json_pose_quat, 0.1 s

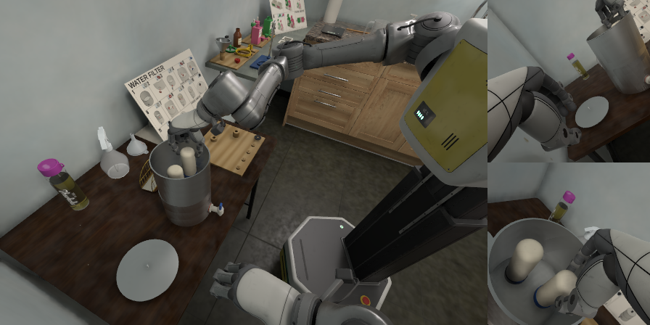R 750 -29 239, 1 0 -100, 99 -12 1, 25, tips 14 21 134, 16 76 135, 7 49 68, -11 46 60. L 595 317 223, 34 -16 -93, -84 40 -38, 28, tips 15 -28 134, 25 -73 135, 7 -73 135, -11 -73 131. Base. Camera 624 433 710, -6 -68 -73, -100 0 9
{"right": {"position": [0.750, -0.029, 0.239], "rotation": [0.004, 0.748, 0.663, 0.004], "gripper": 0.025, "thumb": [0.014, 0.021, 0.134], "index": [0.016, 0.076, 0.135], "middle": [0.007, 0.049, 0.068], "ring": [-0.011, 0.046, 0.060]}, "left": {"position": [0.595, 0.317, 0.223], "rotation": [0.101, -0.523, 0.830, -0.162], "gripper": 0.028, "thumb": [0.015, -0.028, 0.134], "index": [0.025, -0.073, 0.135], "middle": [0.007, -0.073, 0.135], "ring": [-0.011, -0.073, 0.131]}, "base": [0.000, 0.000, 0.000]}

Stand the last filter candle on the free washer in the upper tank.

{"right": {"gripper": 0.034, "thumb": [0.013, 0.015, 0.134], "index": [0.015, 0.085, 0.135], "middle": [0.007, 0.048, 0.073], "ring": [-0.011, 0.045, 0.064]}, "left": {"gripper": 0.029, "thumb": [0.014, -0.028, 0.134], "index": [0.025, -0.072, 0.135]}}
